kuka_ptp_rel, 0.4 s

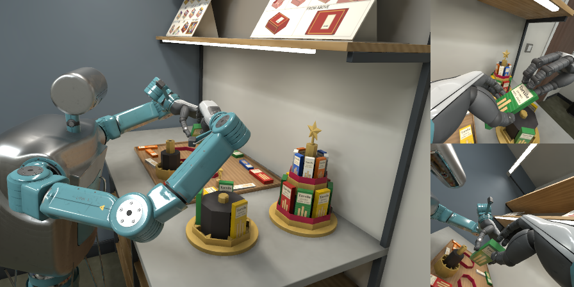R joints 100 26 -41 70 140 -78 -48, 532 -52 324, -19 75 -64, -15 62 77, 25, tips 15 27 125, 22 67 126, 4 68 126. L joints 120 35 -65 121 67 -79 122, 519 8 283, 20 -75 -63, -97 -26 0, 41, tips 14 -18 124, 21 -74 125, 4 -75 126. Torso joints 160. Base. Camera 527 -943 568, 5 95 -32, 100 -4 3

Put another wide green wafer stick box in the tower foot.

R: PTP_REL {A1 -0.96, A2 -0.13, A3 -0.10, A4 1.29, A5 -0.45, A6 1.03, A7 -0.07}
R: GRIP(0.0)
R: SET_thumb({thumb_x 0.2, thumb_y 7.8, thumb_z 0.1})
R: SET_index({index_x 0.0, index_y -8.3, index_z 0.1})
R: SET_middle({middle_x 0.0, middle_y -7.9, middle_z 0.1})
L: GRIP(25.7)
